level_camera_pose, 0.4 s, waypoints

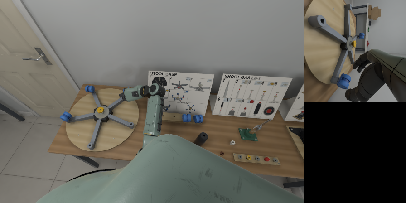R -142 711 575, -24 65 72, -95 0 -32, 68, tips 19 12 148, 31 100 150, 8 99 150, -13 49 78. Base. Head -61 54. Camera 1625, 0 81 58, 100 0 0
R464678394476565572405500468068t500500500i500500500m500500500r500500500 B500500500 E500500

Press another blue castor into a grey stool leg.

R472676385480571568404500472069t499500500r500500501
